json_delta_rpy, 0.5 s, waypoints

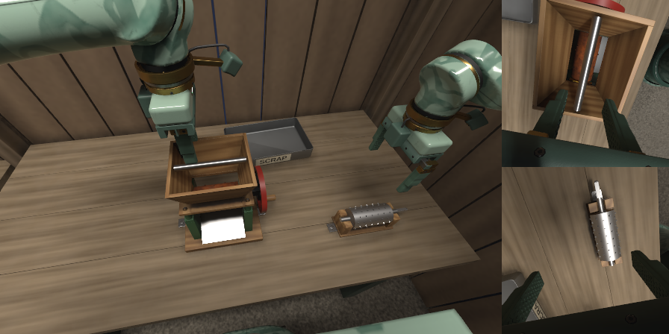R 411 -358 198, 0 0 -100, -100 -1 0, 110. L 431 55 297, 0 0 -100, -100 -1 0, 44. Base. Head -8 51. Camera 146 -11 575, 62 -9 -78, -14 -99 0

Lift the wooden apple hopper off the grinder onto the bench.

{"right": {"position": {"x": 0.0, "y": 0.0, "z": 0.2}}, "left": {"position": {"x": 4.2, "y": -21.7, "z": -36.5}, "rotation": {"roll": 0.0, "pitch": 0.0, "yaw": 0.5}}, "base": {"forward": 0.2, "left": -0.1, "turn_left": 0.0}, "head": {"pan": -0.1, "tilt": 0.0}}
